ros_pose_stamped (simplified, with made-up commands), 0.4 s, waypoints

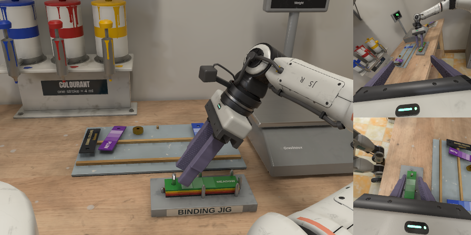R 464 -378 71, 13 52 -85, 97 -24 0, 42. L 362 15 279, 39 -84 -38, -91 -29 -30, 128. Camera -45 -192 458, 85 -28 -44, -31 -95 1
right_pose: {position: {x: 0.4636, y: -0.3778, z: 0.0710}, orientation: {x: -0.757, y: -0.592, z: -0.217, w: 0.171}}
right_gripper: {position: 0.0418}
left_pose: {position: {x: 0.3618, y: 0.0148, z: 0.2791}, orientation: {x: 0.619, y: -0.555, z: 0.511, w: 0.220}}
left_gripper: {position: 0.1280}

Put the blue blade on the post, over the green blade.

right_pose: {position: {x: 0.5013, y: -0.3958, z: 0.1021}, orientation: {x: -0.820, y: -0.498, z: -0.242, w: 0.144}}
left_pose: {position: {x: 0.3616, y: 0.0151, z: 0.2792}, orientation: {x: 0.618, y: -0.555, z: 0.511, w: 0.220}}
